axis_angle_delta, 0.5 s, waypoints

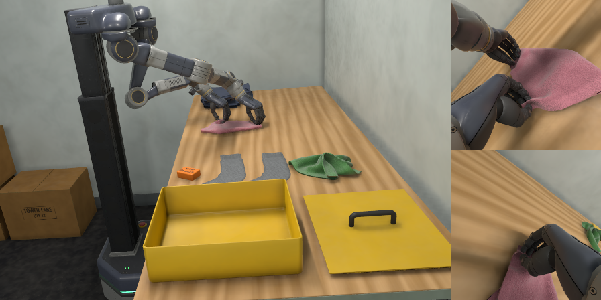R 563 113 16, 3 -1 -100, 94 -34 3, 2, tips 16 43 121, 21 59 124, 4 61 124, -12 60 122, -28 62 109. L 397 171 15, 3 -1 -100, -94 34 -4, 3, tips 16 -42 121, 21 -61 125, 4 -60 124, -13 -59 121, -27 -61 110. Base. Camera 484 -1746 639, -4 93 -38, 100 1 -8

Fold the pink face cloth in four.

right position: -0.5 0.2 -0.2; rotation: 0.26 -0.96 -0.12 0.2; gripper: 0.0; thumb: 0.1 1.0 -0.3; index: 0.0 -0.8 -0.2; middle: 0.0 -0.4 0.0; ring: 0.0 -0.3 0.0; little: 0.0 -0.3 0.0
left position: 0.4 -0.1 -0.3; rotation: -0.12 -0.99 0.03 0.5; gripper: 0.0; thumb: 0.1 -0.9 -0.3; index: -0.1 0.8 -0.3; middle: 0.0 0.3 0.0; ring: 0.0 0.1 0.0; little: 0.0 0.1 0.0
base: 0.0 0.0 0.0
